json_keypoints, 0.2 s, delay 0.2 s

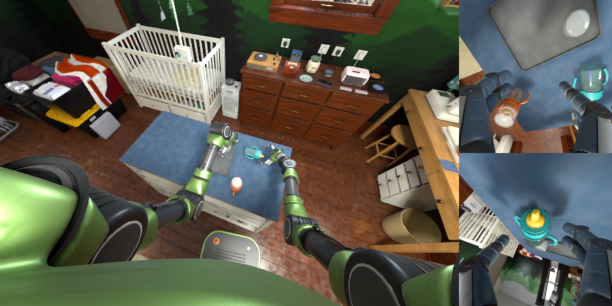R 680 -105 78, 38 58 -72, -92 14 -37, 86, tips 0 -52 145, 12 51 147, -12 51 146. L 592 115 182, -7 5 -100, 80 -59 -9, 76, tips 0 48 145, 12 -46 147, -12 -46 146. Base. Camera 103 13 944, 53 10 -84, 19 -98 0
{"right": {"points": [634.3, -174.5, 164.1, 728.4, -112.2, 97.1, 630.7, -97.2, 58.1], "thumb": [0.0, -52.1, 145.2], "index": [11.5, 51.3, 146.9], "middle": [-11.5, 51.3, 146.4]}, "left": {"points": [600.6, 109.3, 301.9, 630.9, 87.0, 178.2, 553.6, 144.0, 186.5], "thumb": [0.0, 47.5, 145.4], "index": [11.5, -46.0, 146.6], "middle": [-11.5, -46.0, 146.3]}, "base": [0.0, 0.0, 0.000]}

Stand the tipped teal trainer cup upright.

{"right": {"points": [643.3, -183.9, 158.9, 734.2, -120.9, 88.2, 634.1, -95.9, 61.9], "thumb": [0.0, -51.9, 145.2], "index": [11.5, 51.5, 147.4], "middle": [-11.5, 52.2, 147.1]}, "left": {"points": [600.5, 109.4, 301.8, 630.9, 87.0, 178.1, 553.3, 144.2, 186.5], "thumb": [0.0, 47.4, 145.5], "index": [11.5, -46.3, 146.6], "middle": [-11.5, -46.4, 146.3]}, "base": [0.1, 0.0, 0.000]}
